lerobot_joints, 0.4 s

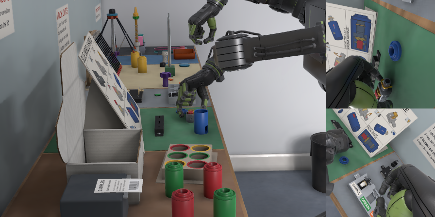R joints 111 85 -93 126 -88 68 -163, 395 -303 182, -1 0 -100, 90 43 -1, 0, tips 17 37 106, 19 57 108, 7 44 74, -10 40 66, -21 40 59. L joints 80 -13 -102 81 41 -115 71, 445 -52 21, 5 66 -75, -100 8 0, 26, tips 15 -18 125, 15 -76 126, 6 -43 75, -10 -40 66, -22 -39 59. Torso joints 274. Base. Camera 504 1505 486, 2 -96 -28, -100 -1 -2
{"right_j1.pos": 111.4, "right_j2.pos": 85.3, "right_j3.pos": -93.5, "right_j4.pos": 125.9, "right_j5.pos": -88.5, "right_j6.pos": 68.3, "right_j7.pos": -162.8, "right_grip.pos": 0, "right_thumb_x.pos": 17.0, "right_thumb_y.pos": 37.1, "right_thumb_z.pos": 106.1, "right_index_x.pos": 18.6, "right_index_y.pos": 57.5, "right_index_z.pos": 108.2, "right_middle_x.pos": 6.6, "right_middle_y.pos": 43.5, "right_middle_z.pos": 74.1, "right_ring_x.pos": -9.9, "right_ring_y.pos": 40.1, "right_ring_z.pos": 65.9, "right_little_x.pos": -20.9, "right_little_y.pos": 39.6, "right_little_z.pos": 59.4, "left_j1.pos": 79.7, "left_j2.pos": -13.1, "left_j3.pos": -101.6, "left_j4.pos": 80.8, "left_j5.pos": 40.5, "left_j6.pos": -115.1, "left_j7.pos": 71.1, "left_grip.pos": 28, "left_thumb_x.pos": 15.1, "left_thumb_y.pos": -18.2, "left_thumb_z.pos": 124.7, "left_index_x.pos": 15.5, "left_index_y.pos": -75.8, "left_index_z.pos": 125.9, "left_middle_x.pos": 6.1, "left_middle_y.pos": -43.5, "left_middle_z.pos": 74.5, "left_ring_x.pos": -10.1, "left_ring_y.pos": -40.0, "left_ring_z.pos": 66.3, "left_little_x.pos": -21.5, "left_little_y.pos": -39.1, "left_little_z.pos": 59.2, "t1.pos": 274.0, "forward.pos": 0.0, "left.pos": 0.0, "turn_left.pos": 0.0}

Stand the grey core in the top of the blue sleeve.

{"right_j1.pos": 111.3, "right_j2.pos": 85.3, "right_j3.pos": -93.5, "right_j4.pos": 125.9, "right_j5.pos": -88.5, "right_j6.pos": 68.3, "right_j7.pos": -162.7, "right_grip.pos": 0, "right_thumb_x.pos": 17.1, "right_thumb_y.pos": 37.2, "right_thumb_z.pos": 106.0, "right_index_x.pos": 18.6, "right_index_y.pos": 57.5, "right_index_z.pos": 108.2, "right_middle_x.pos": 6.6, "right_middle_y.pos": 43.4, "right_middle_z.pos": 74.1, "right_ring_x.pos": -9.9, "right_ring_y.pos": 40.2, "right_ring_z.pos": 65.6, "right_little_x.pos": -20.7, "right_little_y.pos": 39.6, "right_little_z.pos": 59.4, "left_j1.pos": 79.7, "left_j2.pos": -13.1, "left_j3.pos": -101.6, "left_j4.pos": 80.8, "left_j5.pos": 40.5, "left_j6.pos": -115.0, "left_j7.pos": 71.1, "left_grip.pos": 16, "left_thumb_x.pos": 15.1, "left_thumb_y.pos": -25.2, "left_thumb_z.pos": 124.7, "left_index_x.pos": 15.5, "left_index_y.pos": -67.5, "left_index_z.pos": 126.0, "left_middle_x.pos": 6.0, "left_middle_y.pos": -43.9, "left_middle_z.pos": 74.3, "left_ring_x.pos": -10.2, "left_ring_y.pos": -40.0, "left_ring_z.pos": 66.6, "left_little_x.pos": -21.1, "left_little_y.pos": -39.1, "left_little_z.pos": 59.6, "t1.pos": 274.0, "forward.pos": -0.1, "left.pos": -0.1, "turn_left.pos": 0.0}
